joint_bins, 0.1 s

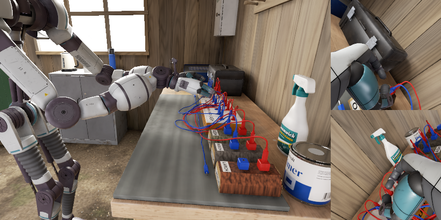R joints 42 4 -40 83 -35 -63 137, 875 41 147, 83 41 -38, 44 -90 0, 5, tips 24 40 133, 26 77 135, 9 54 93. L joints 30 36 -19 83 -12 -27 135, 877 425 124, 87 -44 -24, -45 -89 2, 6, tips 24 -40 133, 26 -77 136, 8 -55 92. Torso joints 566. Base. Camera 741 -882 377, -9 94 -33, 100 9 0

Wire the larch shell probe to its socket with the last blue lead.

131 136 126 137 140 114 123 8 128 130 128 128 126 128 128 128 127 129 133 125 134 135 114 124 12 128 127 128 128 130 127 128 128 128 128 128 128 128
